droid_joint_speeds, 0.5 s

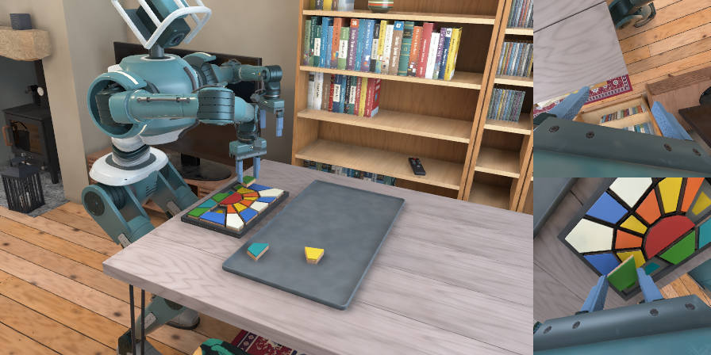R joints 98 5 -107 110 -88 72 -44, 313 45 60, 1 0 -100, -54 -84 -1, 50. L joints 117 103 -111 139 -90 98 -89, 257 372 124, 0 0 -100, -80 60 0, 109. Torso joints 259. Base. Camera 863 -1158 621, -34 85 -39, 92 38 2

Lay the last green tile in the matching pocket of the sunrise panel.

[-0.03, -0.16, 0.00, 0.06, -0.06, -0.01, 0.24, 0.62, 0.00, 0.00, 0.00, 0.00, 0.00, 0.00, 0.00, 0.01, 0.000, 0.000, 0.000, 0.000]
